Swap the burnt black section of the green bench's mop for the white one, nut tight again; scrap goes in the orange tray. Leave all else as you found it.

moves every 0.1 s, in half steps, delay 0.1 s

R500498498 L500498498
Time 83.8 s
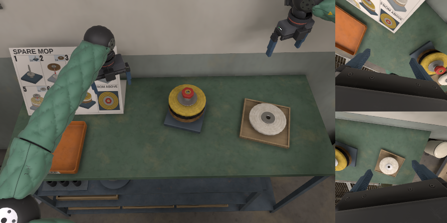C558 R603678426500600500594500535110e715643371 L449692396500600500594500535110e414654275

L504498499500506500500
L512498500500514500500
L524500499500528500500
L536502501500546500500
L550506505500568500500e512510534
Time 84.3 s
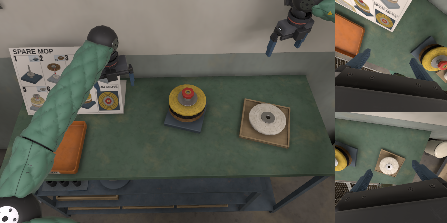C558 R603678426500600500594500535110e715643371 L452693396500600500598500521110e414655276

L562508506500590500500e515510540
L570510505500602500500e514516544
L568510505500606500500e514518544
L570508505500610500500e516518547
L568508505500608500500e518520549
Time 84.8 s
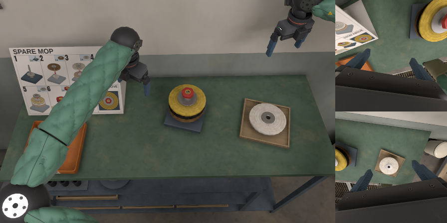C558 R603678427500600500594500535110e715643371 L469696398499600500579500439110e417657283

L568508505500608498500e518520547
L570512505500610498500e520522549
L570510505500610500500e521524551
L568508507500608500500e523522552
L568508507500610500500e525522552
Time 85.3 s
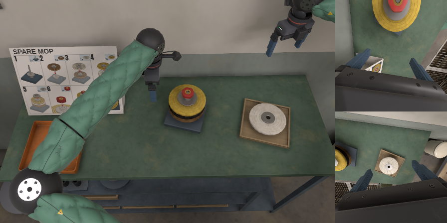C558 R603678427500600500594500535110e715643371 L487699401500600500492500400110e420661293

L568510505500608500500e525526552
L568510503500610500500e527524552
L568510505500610500500e529524552
L568508505500608498500e531526553
L566510505500606498500e531526551
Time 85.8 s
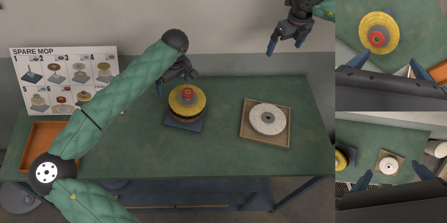C558 R603678427500600500594500535110e715643371 L505702403499600500412499453110e426665304

L554508503500592500500e528522544
L544506502500576500500e525520538
R499496496 L530502500500556498500e518520529
L518500500500536498500e513514520
L506498499500520500500e508510513
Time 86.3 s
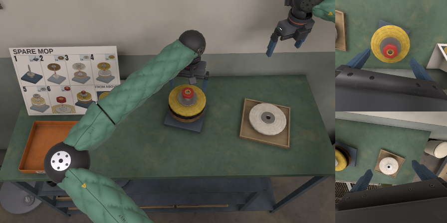C558 R603678427500600500594500535110e715643371 L517704405500600500402500520110e432669313

hold
hold
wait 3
L499494496
hold
L499496496
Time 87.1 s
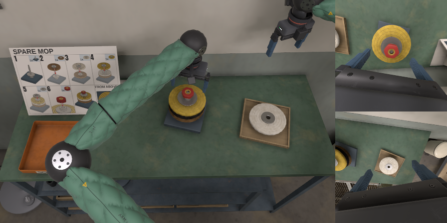C558 R603678427500600500594500535110e715643371 L518704405500600500403500526110e433670314

L499498496
hold
L499498496500500500460
L499508496500500500460
L497522494500500500460
L497536494
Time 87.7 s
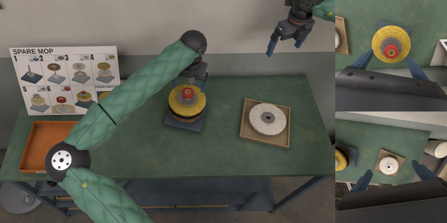C558 R603678427500600500594500535110e715643371 L518704404500600500403500526084e432670314

L497544495
L498538498
L500522498
L501508496
Le503502505
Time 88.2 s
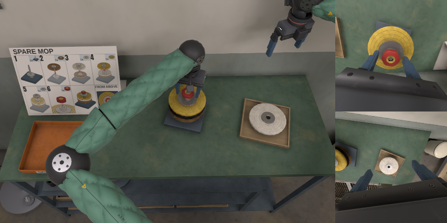C558 R603678427500600500594500535110e715643371 L517714404500600499403500526066e431675314

hold
L498496498502500498460
L500498498500500498460
L498498498500500500460
L500498498500500500460
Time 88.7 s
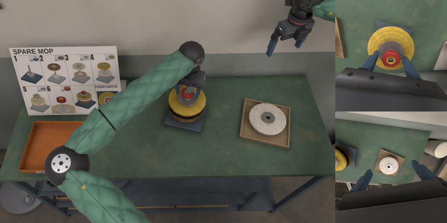C558 R603678426500600500594500535110e715643371 L517714404500600500403500526058e430675313

L500498498500500500490
L500498498500500500490
L500498498500500500490
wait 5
L498496498500466500500
L498494498500430500500e504494503
L498494498500404500500
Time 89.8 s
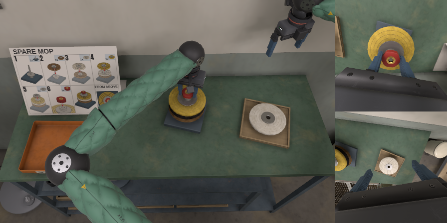C558 R603678427500600500594500535110e715643371 L517714404500600500402500518046e430675313

L498492498500392500500e506482501
L498490498500384500500e508476501
L496490497500382502500e508476501
L496490497500384502500e508480501
L496490497500384502500e508480501
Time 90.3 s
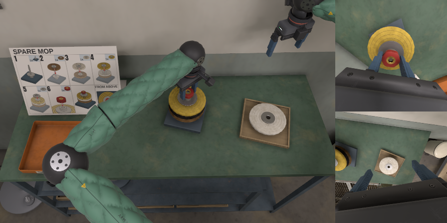C558 R603678427500600500594500535110e715643371 L518714404500600500429500430046e431669312

L495490495500384502500e508480501
L495490495500386502500e510476501
L495490493500384502500e510472499
L495490493500384502500e510476501
L493490491500382502500e512476502
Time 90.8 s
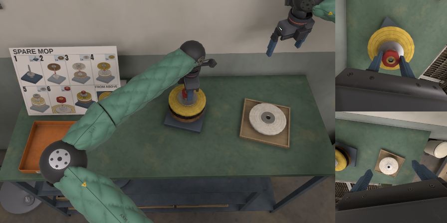C558 R603678427500600500594500535110e715643371 L518714404500600500524500403046e432662310

L495490491500384500500e512472500
L495490489498384500500e514474502
L495490489498386502500e514474502
L496490487498384500500e516472502
L498490488498384500500e516472502
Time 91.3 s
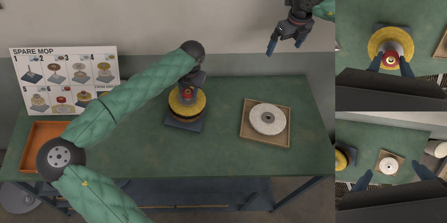C558 R603678427500600500594500535110e715643371 L518714405500600501596500473046e434654308

L498490488496384499500e518474504
L498490488496384499500e518474504
L500490488498384498500e518472502
L500490488498382498500e520470503
L502490488498386498500e522470503
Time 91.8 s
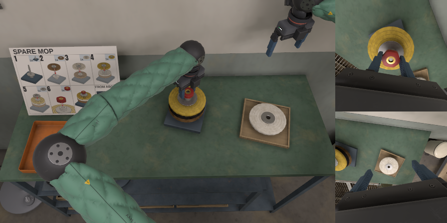C558 R603678427500600500594500535110e715643370 L517714405499600501571500570046e437645306

L501490490498386498500e522470503
L503490490500398498500e522474503
L503490492500414498500e520478505
L503490492500450498500
L503490492500482498500
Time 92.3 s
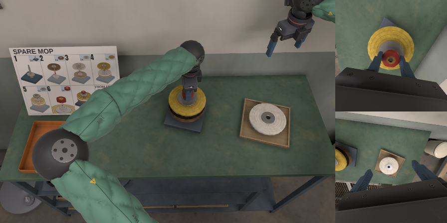C558 R603678426500600500594500535110e715643371 L517714404499600500485500599046e442636304

hold
hold
L503490494500500500511
hold
hold
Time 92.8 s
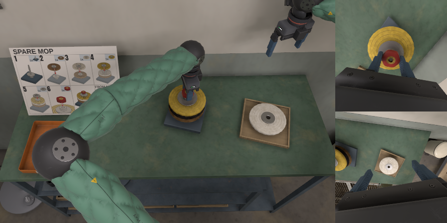C558 R603678426500600500594500535110e715643371 L517714404499600500477500597055e442635304

L499496496500500498500
L496500499500506498500
L496500499500534500500
L498500498500566500500e493534519
L501502496500592500500
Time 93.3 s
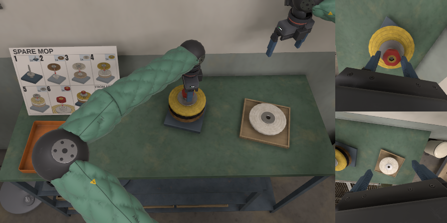C558 R603678427500600500594500535110e715643371 L517713404500600500494500600057e441636304

L501500496500606500500e487546520
L498500498500612500500
L498498498500614500500e489546521
L498500498500614500500
L500498498500616500500e493542519
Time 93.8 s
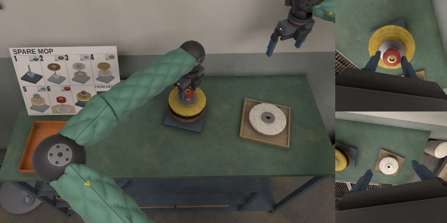C558 R603678427500600500594500535110e715643371 L517714404500600500579500561057e437646306

L498498498500614500500
L498496498500612500500e496538518
L498498498500614500500
L500498498500614500500e498536518
L499498496500614500500
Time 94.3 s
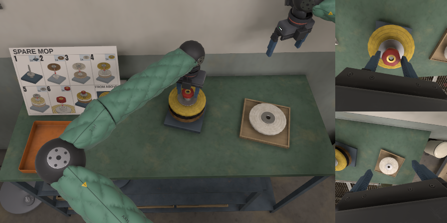C558 R603678426500600500594500535110e715643371 L518714404500600500593500462057e434655309

L498496498500616500500e500536518
L498498498500614500500e502534518
L500498498500616500500
L500498498500616500500e502532516
L500498498500614500500
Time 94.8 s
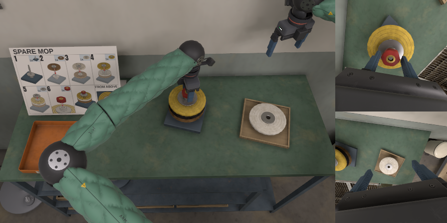C558 R603678426500600500594500535110e715643371 L517714404500600500512500401057e432663311

L501496496502612500500e502528514
L499498496500614500500
L498496498500612500500e502530514
L500498498500614500500e502526512
L498498498500616500500
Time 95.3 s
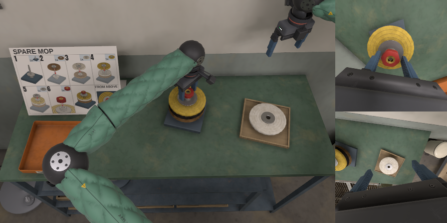C558 R603678426500600500594500535110e715643371 L518714404500600500421500439057e431670312

L498498498500612500500e502528512
L498498498500602500500
L500496498500584500500
L501498496500550500500
hold
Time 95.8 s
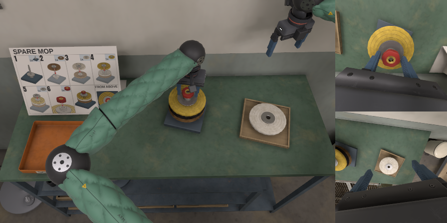C558 R603678426500600500594500535110e715643371 L518714404499600500403500522057e431675314

hold
L498496498500500498460
L498496498500500498460e503502505
L498498498500498500460
L498498498500498500490
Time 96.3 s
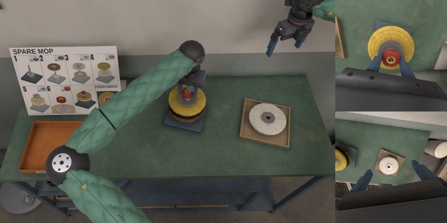C558 R603678426500600500594500535110e715643371 L517714404500600500403500526046e431675314

L500498498500494500490
L500496498500468500490
L498496498500434500500e507490505
L498494498500406500500
L498492498500392500500
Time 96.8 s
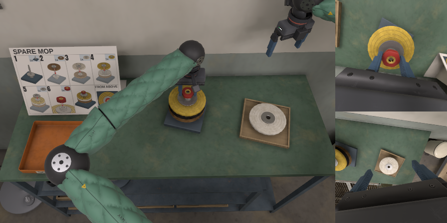C558 R603678427500600500594500535110e715643371 L518714404500600500400500494046e431674313

L498492498500386500500e508482503
L498490498500384502500e510472501
L498490498500384502500e508478501
L496490497500384502500e510480503
L496490497500384502500e510480503
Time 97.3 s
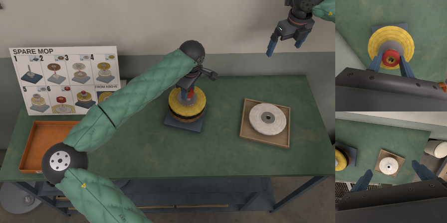C558 R603678427500600500594500535110e715643371 L518714404500600500454500411046e431668312

L497490495500386502500e510476501
L497490495500384502500e512474502
L497490495500386502500e512474502
L497490494500384500500e512476502
L497490494500384500500e512474502
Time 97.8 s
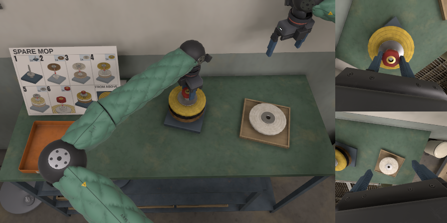C558 R603678427500600500594500535110e715643371 L518714404500600500554500416046e432661310

L497490494498386500500e514474502
L497490494498384500500e514474502
L497490492498384500500e516472502
L497490492498386500500e514474502
L499490492498384500500e516474502
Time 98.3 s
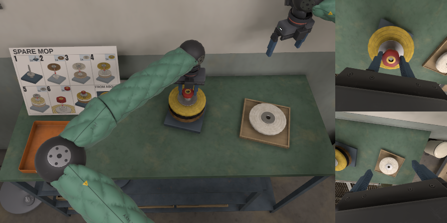C558 R603678427500600500594500535110e715643371 L518714405500600501600500504046e435653308

L499490492498384500500e518472502
L499490492498384500500e520470503
L499490492500386500500e520470503
L501490492500384500500e522468503
L501490494500388500500e524468503
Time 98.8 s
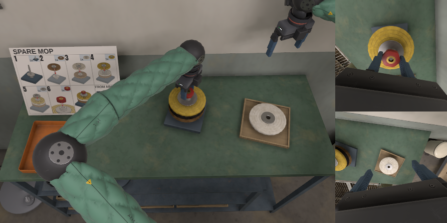C558 R603678427500600500594500535110e715643371 L517713404499600500546500589046e438643306

L501490494500398498500e524470503
L501490494500416500500e522476503
L501490494500448500500e515488506
Le507500509
hold
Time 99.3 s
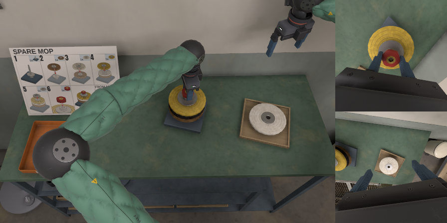C558 R603678427500600500594500535110e715643371 L517713404500600500477500597046e442635304

hold
L501490496500502500511
hold
hold
hold
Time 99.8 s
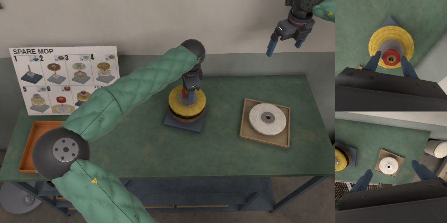C558 R603678426500600500594500535110e715643371 L518712404500600500477500597057e442635304

L498500498500506500500
L498502498500532500500
L498500498500566500500e490536517
L498500498500592498500
L500498498500608498500e487546520
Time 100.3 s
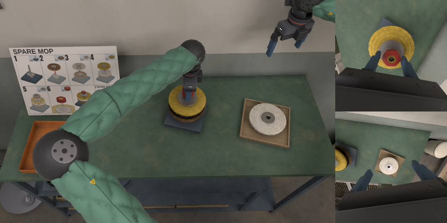C558 R603678427500600500594500535110e715643371 L518713404500600500510500599057e441638305

L499502496500612500500
L501500496500614500500e491544521
L498500498500616500500
L500498498500614500500e493542519
L498498498500616500500
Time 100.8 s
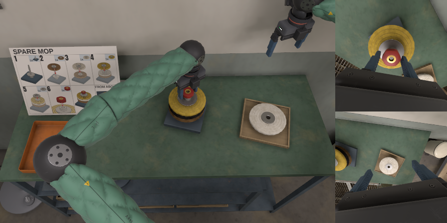C558 R603678427500600500594500535110e715643371 L518713404500600500590500543057e436648307

L498496498500616500500e496536518
L498498498500614500500
L501498496500616500500e497540520
L499498496500614500500e498538518
L498496498500616500500
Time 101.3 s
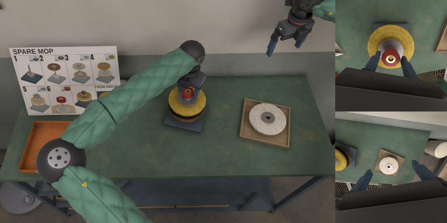C558 R603678426500600500594500535110e715643371 L518714404500600500582500443057e433657309

L498498498500614500500e500534516
L500498498500616500500
L498496498500614500500e500532514
L499498496500616500500
L501498496500614500500e500530514
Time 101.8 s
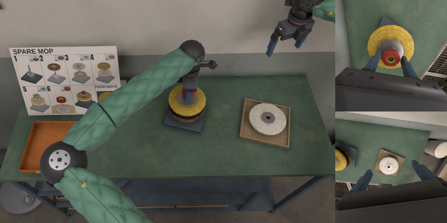C558 R603678427500600500594500535110e715643371 L517713404500600500493500400057e432664311

L500498498500616500500
L500496498500614500500e500530512
L498500498500616500500e502528512
L498496498500614500500
L498496498500614498500e502528512
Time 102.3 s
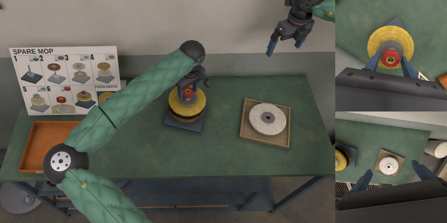C558 R603678427500600500594500535110e715643371 L517714404499600500410499457057e431670313

L501498496500600498500
L499496496500584500500
L500498498500550500500
L500498498e505504507
Le503502505
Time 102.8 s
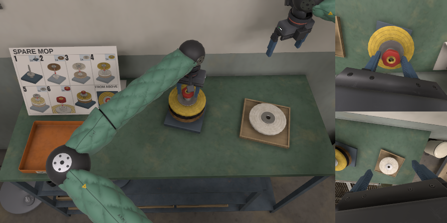C558 R603678427500600500594500535110e715643371 L518714404500600500403500526057e431675314

L498496498502500500460
L498498498500500500460
L498498498500500500460
L498498498500500500490
L498498498500494500490
L498496498500466500490
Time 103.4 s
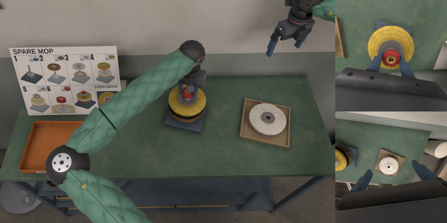C558 R603678427500600500594500535110e715643371 L518714404500600500403500526046e431675314

L498494498500434500500e505494505
L498494498500408500500
L498492498500392500500e506482501
L498492498500384500500e508476501
L498490498500384500500e508478501
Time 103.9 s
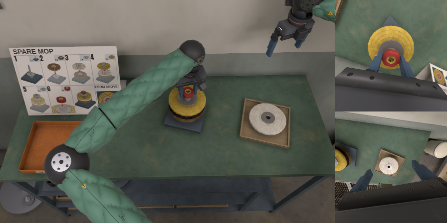C558 R603678427500600500594500535110e715643371 L518713404500600500406500465046e431672313

L498490498500384500500e508480501
L497490495500386500500e508480501
L497490495500386500500e508480501
L497490495500382500500e510478501
L497490495500386500500e510478501
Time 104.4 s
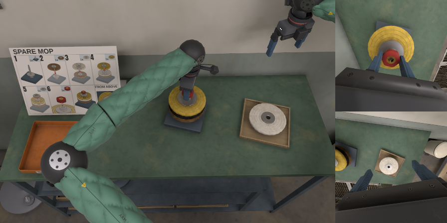C558 R603678427500600500594500535110e715643371 L518713404500600500484500401046e432665311

L497490495500384502500e512478504
L497490495500384502500e512478504
L497490494500384500500e512476502
L497490494500384502500e514472502
L497490494500384502500e514472502
